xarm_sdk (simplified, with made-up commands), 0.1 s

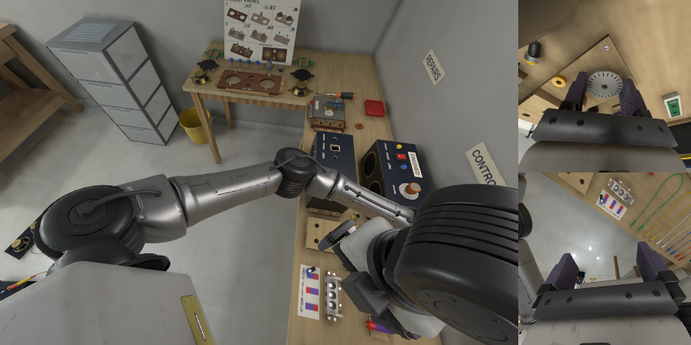R 319 -7 350, 0 0 -100, 0 -100 0, 94. L 569 -56 37, 0 0 -100, 4 -100 0, 53. Base. Camera 196 57 653, 27 43 -86, 84 -54 0
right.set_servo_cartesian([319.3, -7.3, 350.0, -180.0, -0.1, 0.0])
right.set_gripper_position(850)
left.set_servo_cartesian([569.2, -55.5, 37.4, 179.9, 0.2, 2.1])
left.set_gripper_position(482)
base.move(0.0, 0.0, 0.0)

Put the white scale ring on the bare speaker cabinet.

right.set_servo_cartesian([319.6, -7.2, 349.9, -180.0, -0.1, 0.0])
left.set_servo_cartesian([569.2, -55.5, 38.4, 179.8, 0.2, 2.1])
left.set_gripper_position(392)
